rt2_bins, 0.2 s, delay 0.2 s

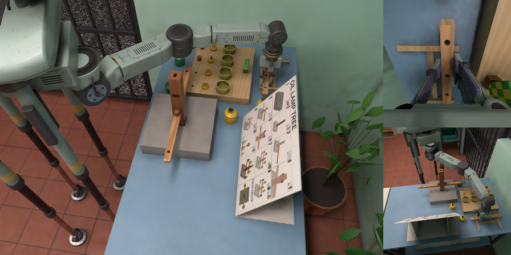R 915 129 33, 0 0 -100, -94 35 0, 23. Base. Camera 454 -759 1033, 8 57 -82, 98 -18 -4

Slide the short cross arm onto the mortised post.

0 121 121 151 128 128 128 223 128 128 128
